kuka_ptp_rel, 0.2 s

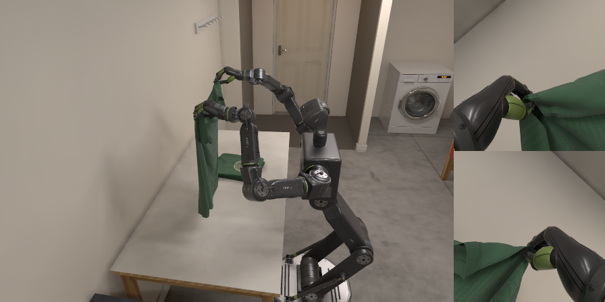R joints 140 44 -88 90 -120 60 -127, 553 -190 722, 82 7 -57, 57 4 82, 0, tips 18 49 121, 20 60 127, 4 49 123, -13 49 122, -27 51 109. L joints 105 37 -39 94 45 -77 32, 557 199 693, 81 -14 -58, -57 10 -82, 0, tips 17 -47 121, 23 -59 127, 5 -55 125, -13 -49 122, -28 -51 109. Torso joints 434. Base. Camera 195 1377 1201, 18 -85 -49, -98 -17 -6

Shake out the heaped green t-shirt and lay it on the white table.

R: PTP_REL {A1 0.22, A2 0.34, A3 0.10, A4 0.14, A5 0.34, A6 0.15, A7 -0.34}
L: PTP_REL {A1 0.35, A2 -0.04, A3 -0.09, A4 0.26, A5 0.09, A6 -0.44, A7 -0.19}
SET_base({forward -10.7, left -15.8, turn_left 2.37})
